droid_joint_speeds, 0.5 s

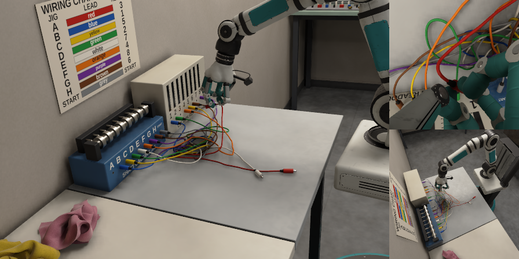R joints -4 12 105 12 50 -41, 607 78 112, 23 18 -96, 75 59 29, 19, tips 0 28 100, 26 -8 108, 11 4 140, -11 6 140, -26 -9 108. Torso joints 544. Camera -70 1227 666, 50 -75 -43, -85 -52 -8

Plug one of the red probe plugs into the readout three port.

[-0.09, 0.21, -0.02, -0.41, -0.57, 1.33, 0.98, 0.000, 0.000, 0.000, 0.000, 0.000, 0.000, 0.000, 0.000, 0.000, 0.000, 0.000, 0.000, 0.000, 0.000, 0.000, 0.000]
